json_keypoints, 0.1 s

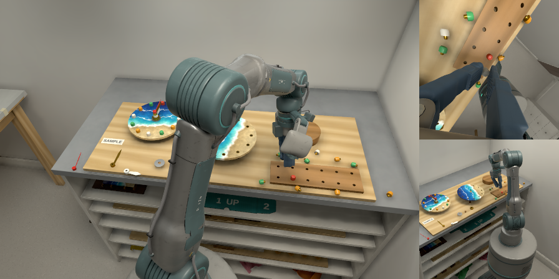R 417 -248 95, -26 -12 -96, -90 -33 29, 14. Base. Camera -201 -171 789, 68 19 -71, 21 -98 -5
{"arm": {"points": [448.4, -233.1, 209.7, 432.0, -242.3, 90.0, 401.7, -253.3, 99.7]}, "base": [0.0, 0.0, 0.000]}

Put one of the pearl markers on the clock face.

{"arm": {"points": [448.4, -155.4, 220.1, 434.9, -172.0, 101.0, 412.5, -191.7, 110.3]}}
